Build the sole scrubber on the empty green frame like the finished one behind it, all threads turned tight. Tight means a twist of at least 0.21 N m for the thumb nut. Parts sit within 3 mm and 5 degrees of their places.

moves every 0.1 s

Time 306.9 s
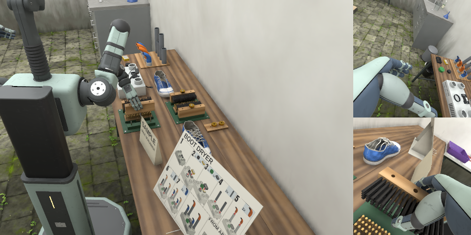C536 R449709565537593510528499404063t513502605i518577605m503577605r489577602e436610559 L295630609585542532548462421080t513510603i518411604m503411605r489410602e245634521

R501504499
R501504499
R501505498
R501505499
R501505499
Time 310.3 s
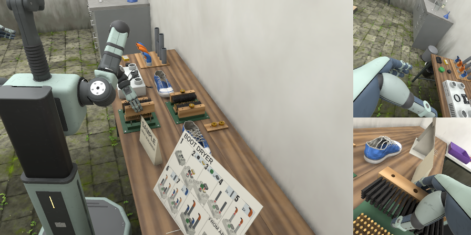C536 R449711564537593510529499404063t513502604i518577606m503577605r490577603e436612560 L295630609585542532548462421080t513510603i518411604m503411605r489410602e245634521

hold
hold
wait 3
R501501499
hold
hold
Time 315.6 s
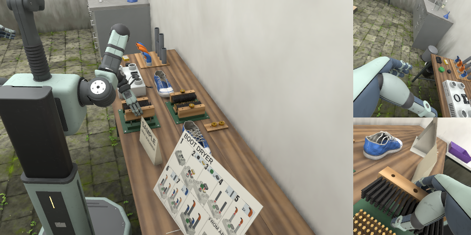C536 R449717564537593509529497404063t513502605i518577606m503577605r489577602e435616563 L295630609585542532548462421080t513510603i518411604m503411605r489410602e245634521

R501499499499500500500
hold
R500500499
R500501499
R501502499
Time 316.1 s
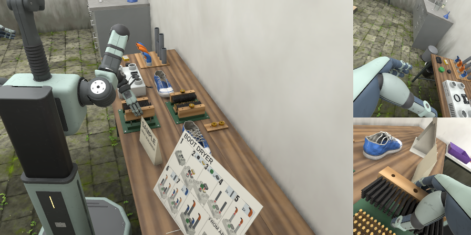C536 R449717564537593508529496404063t513502605i518577606m503577605r489577603e435617564 L295630609585542532548462421080t513510603i518411604m503411605r489410602e245634521

R501502499
R501501499501500500500
R501501499
hold
R501501499
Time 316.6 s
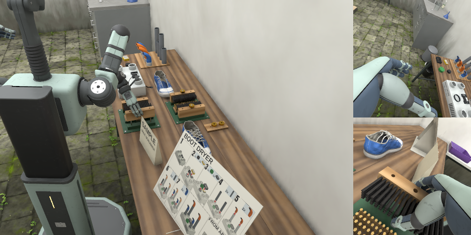C536 R449718564537592508529497404063t513502605i518577606m503577605r489577602e435617564 L295630609585542532548462421080t513510603i518411604m503411605r489410602e245634521

R500501499
R500501499
R501501499501500500500
R501502499
hold
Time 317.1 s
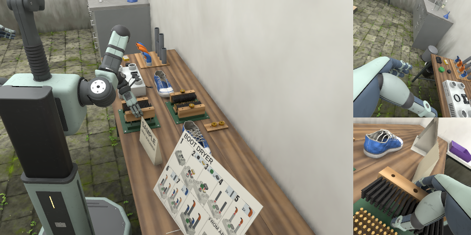C536 R449719564537592509529498404063t513502605i518577606m503577605r489577602e435618565 L295630609585542532548462421080t513510603i518411604m503411605r489410602e245634521

R501501499
R501501499
R500502499
hold
R501501499
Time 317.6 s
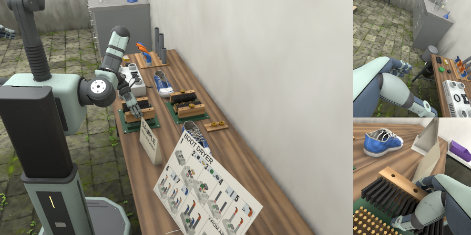C536 R449720564537592509529498404063t513502605i518577606m503577605r489577602e435619565 L295630609585542532548462421080t513510603i518411604m503411605r489410602e245634521

R501501499501500500500
R501501499
R500501499
R501502499
hold
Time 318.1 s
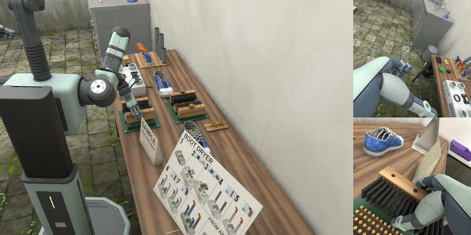C536 R449721564537592510529499404063t513502605i518577606m503577605r489577602e435619565 L295630609585542532548462421080t513510603i518411604m503411605r489410602e245634521

R501501499
R500501499
R500501499
R501501499
R501501499
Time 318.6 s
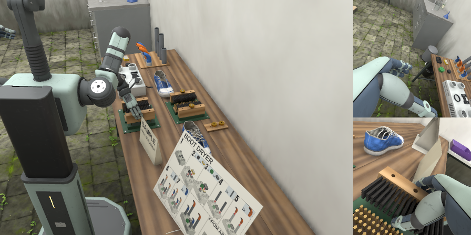C536 R449722564537592510529499404063t513502605i518577606m503577605r489577602e435620566 L295630609585542532548462421080t513510603i518411604m503411605r489410602e245634521

R501502499
hold
R501501499
R501501499
R500501499501500500500
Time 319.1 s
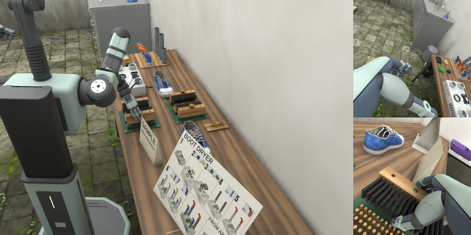C536 R449723564537592510529499404063t513502605i518577606m503577605r489577602e435621566 L295630609585542532548462421080t513510603i518411604m503411605r489410602e245634521

R500501499
R500501499
R501501499500501500500
R501501499
R501501499
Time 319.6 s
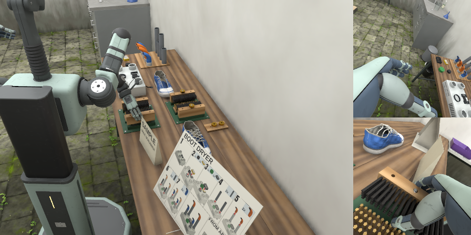C536 R449724564538592510528499404063t513502604i518577606m503577605r489577602e435622566 L295630609585542532548462421080t513510603i518411604m503411605r489410602e245634521

R501501499
hold
hold
R501507499499500500500
R501513499499500501500
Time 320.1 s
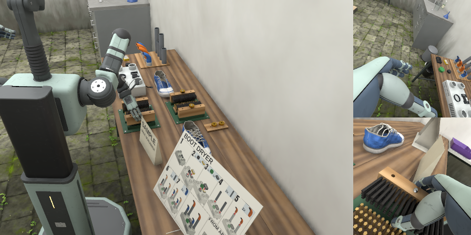C536 R449726564538592510528499404063t513502604i518577606m503577605r489577602e435623567 L295630609585542532548462421080t513510603i518411604m503411605r489410602e245634521

R501510499499500501500
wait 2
Rt500527497i500483499m500491499r500496500
R501501499t500509500i500494500m500497500r500499500
R501500499t500499500i500501500m500501500r500501500
hold
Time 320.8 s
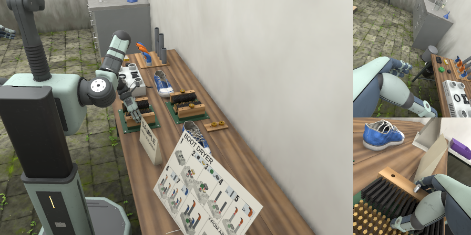C536 R449728564537593509528498404066t513499604i518578605m503578605r489578602e435625568 L295630609585542532548462421080t513510603i518411604m503411605r489410602e245634521

R500499499i500501500m500501500r500501500
R500496499t500501500i500501500m500501500r500501500
R501485499t500498500i500503500m500503500r500503500
R503472499t500493500i500507500m500506500r500507500
R512462499500499500500t500490499i500507500m500509500r500508500
